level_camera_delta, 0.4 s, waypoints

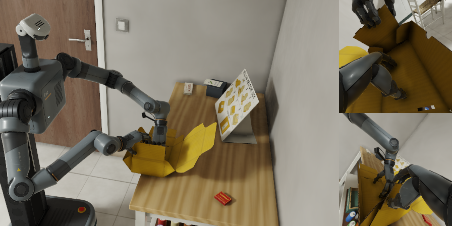R -82 962 1243, 38 85 36, 61 -52 59, 52, tips 16 13 123, 27 81 125, 6 81 124, -16 82 121. L -4 1072 1348, 1 100 -1, -1 1 100, 77, tips 17 1 124, 28 -93 125, 6 -93 124, -17 -95 121. Base. Camera 1870, 3 53 85, 100 -6 0

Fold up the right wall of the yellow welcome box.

R466483465494496506499t503501500i500500499m500500500r500499500 L497512502501500501499t500499500i500500500m500500501r500500500 B500500500
